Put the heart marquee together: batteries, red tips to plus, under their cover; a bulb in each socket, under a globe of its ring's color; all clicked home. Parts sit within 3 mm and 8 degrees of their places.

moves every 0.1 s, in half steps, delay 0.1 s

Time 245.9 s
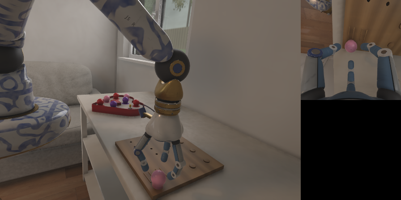C516 R512570336499600500599501516058t500463646i532518647m469519646e448457330

hold
hold
hold
R500516503t500505500i495498500m503498500
R500530503500502500500
R500532503i495498500m503498500
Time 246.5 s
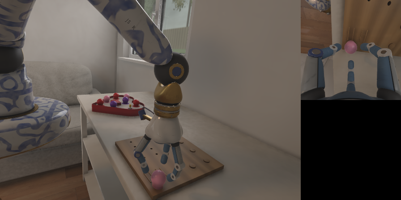C516 R512572337500600500599500516054t500465646i530517647m470518646e449458330

R498526501t500505500i496497500m503498500
R500518500i496497500m503498500
R500510500t500504500i496497500m503498500
Rt500504500i495497500m503498500
Rt500504500i495498500m503498500
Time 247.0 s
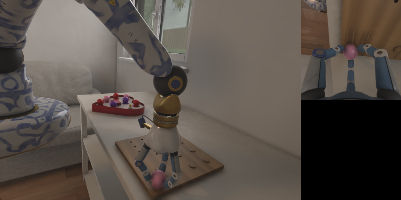C516 R512577337500600500599500515040t500473646i523513647m474515646e452461330

R500500500t500504500i495498500m503498500
Rt500502500i499500500m503498501
Rt500502499i496497498m503498499
Rt500506497i491494495m508495496
Rt500511496i486491493m513493494
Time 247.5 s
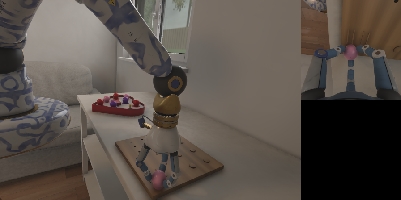C516 R512577337500600500599500515035t500475647i521512647m476514647e452461330

Rt500511496
hold
R500498500m512493495
R500488500
R500474500
R500454500500498500500
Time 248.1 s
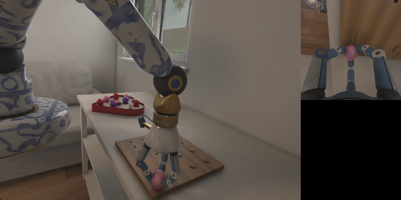C516 R513577337500600500599500515033t500476646i520511646m477513646e451461330

R498436504500496500500
R491430532500494500500
R484436562500494500500e473458527
R477460587500494500500e483466535
R473484602500494500500e496474542
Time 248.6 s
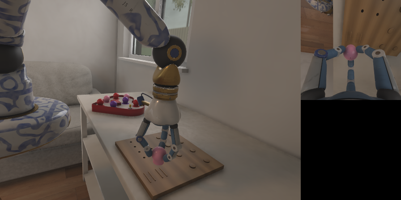C516 R511561343500600500598500519033t500476646i520511646m477513646e445451334

R474498609501492502500
R472500610501492502500
R472500607500494500500
R472500607500494500500
R472500607501494502500
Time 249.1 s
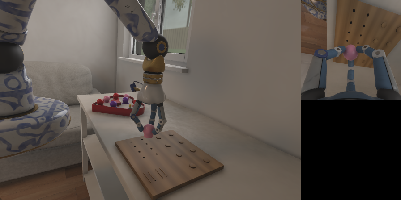C516 R504559372500600500597500525033t500476646i520511646m477513646e445445347

R472500607501494502500e512500543
R472498607501494502500e512504543
R471500609503492500500e513504548
R472500610502492499500e514506552
R474498609500494500500
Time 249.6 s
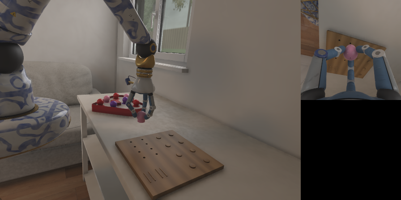C516 R496559402500600500595500531033t500476646i520511646m477513646e448445361

R472498607501494502500
R471500609501494502500i488493495m512492495
R472500607502494499500
R472500607502492499500
R472500607502492499500e514526559
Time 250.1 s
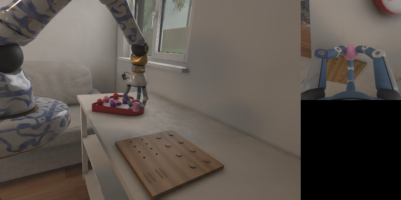C516 R489559432500600499593500536033t500476646i520512646m477513646e452449378

R472498607500494500500
R472500607501494502500
R473502605503494500500
R476508592502494499500
R482516573502494499500
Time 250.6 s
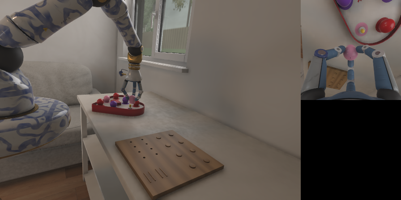C516 R482559461499600500591501542033t500476646i520512646m477513646e454457396

R489520546
R494522522502498499500
R498516507
R500510500
hold
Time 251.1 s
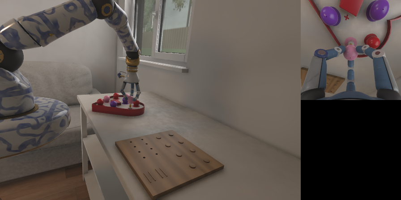C516 R479564472500600500589500545033t500476646i520512646m477513646e454463405

hold
R500500500
hold
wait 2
R498512501
R497524502e510516503
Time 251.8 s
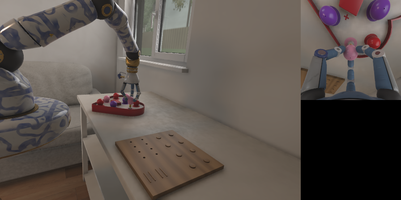C516 R479565472500600500589500545033t500476646i520512646m477513646e454463405

R497526502
R500522500
R500520500
R500518500
hold
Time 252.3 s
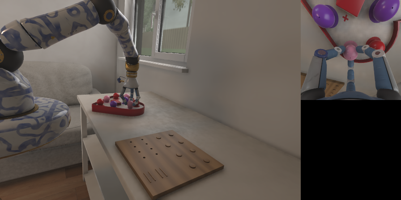C516 R479572473500600500589500545033t500476646i520512646m477513646e456467407

R499502498
hold
R500500500
R500502500t500513494i486490493m516490492
R500506500t500522489i475484485m527485484
R499512498t500527485i469481478m532481478
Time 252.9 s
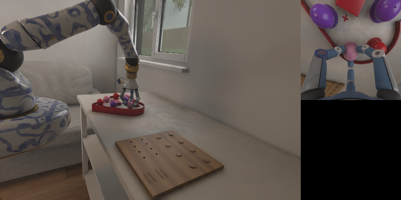C516 R479573473500600500589500545033t500476646i520511646m477513646e456468407

R499518498
R499524498
R499530498i468481477m531481480
R500532497t500525487
R500532497
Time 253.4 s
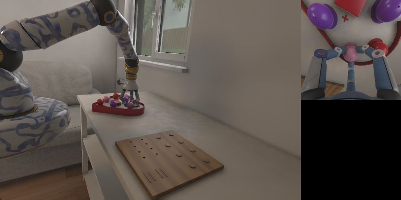C516 R479574473501600501589499545031t500477645i519511645m478514644e457468407

hold
hold
R499528498
hold
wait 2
R500512500t500521490i474485484m526484486
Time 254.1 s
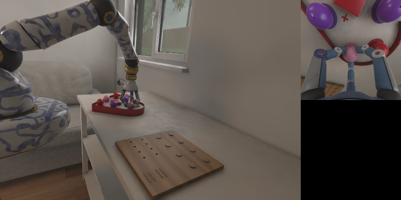C516 R479575472501600501589499545031t500477645i518511644m477514644e457469407

R500498500t500518493i478487488m523486489
R500496500t500515494i480488490m519488491
R500496500t500514495i482489491m517489493
Rt500513495i483490492m516490493
Rt500512496i484491493m515491494
Ri485492493m514491494
Rt500511496m514492495
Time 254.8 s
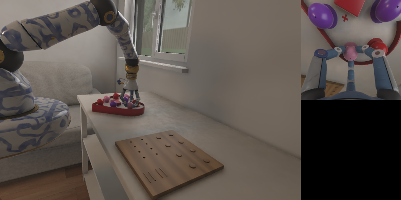C516 R479574473500600500589500545033t500476646i519511646m477514645e456468407

Rt500508497i489494495m510494496
R500500500t500503499i496498499m504498499
Rt500499500i501500500m499500500
Rt500499500
R499496498t500498500i501501500m499501500
R499484498t500498500i502501500m498501500
R500468500t500494500i506504500m495503500
R500448500t500489500i512507500m490506500
R498432497t500484500i516509500m486508500
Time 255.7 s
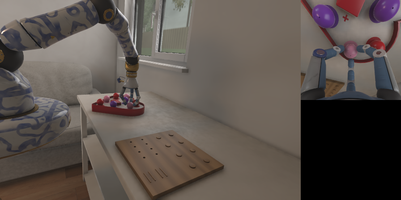C516 R479570473500600500589500545041t500472646i523513646m474516646e455466406

R491420487t500482500i517510500m483509500e486458471
R481414474t500487500m488506500
R472416461m494503500
R462424456t500497500i503502500m499500500
R465438459
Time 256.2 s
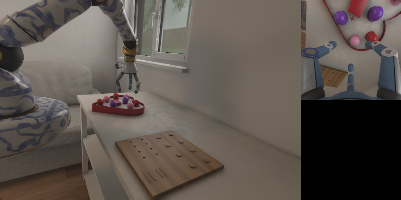C516 R475549468501600500589499545083t500451647i542525647m456526646e449453397

R472452466
R481464474
R486474481
R493486490
hold
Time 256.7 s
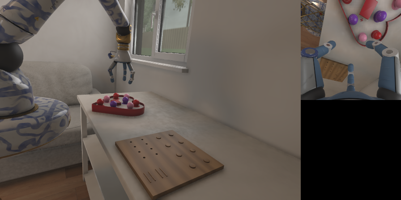C516 R468536459500600501589499545085t500450647i543525647m456525646e440442389

R500500500
hold
hold
hold
hold
